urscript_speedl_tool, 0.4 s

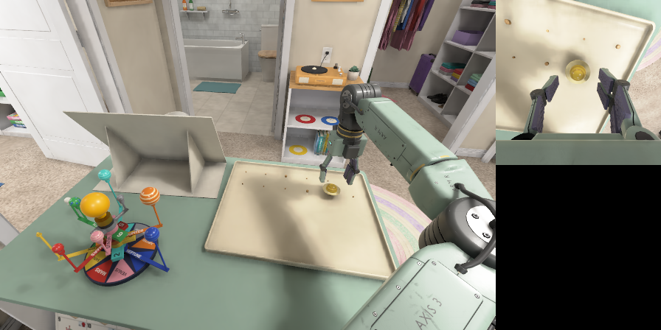R 267 451 530, 0 100 0, 100 0 2, 68. Base. Camera 531, 0 61 79, 100 0 0

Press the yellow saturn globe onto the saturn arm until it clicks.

speedl(in_tool([0.000, -0.002, 0.013, 0.00, 0.00, 0.00]), a=5)
rq_move(111)
set_base([0.000, 0.000, 0.000])
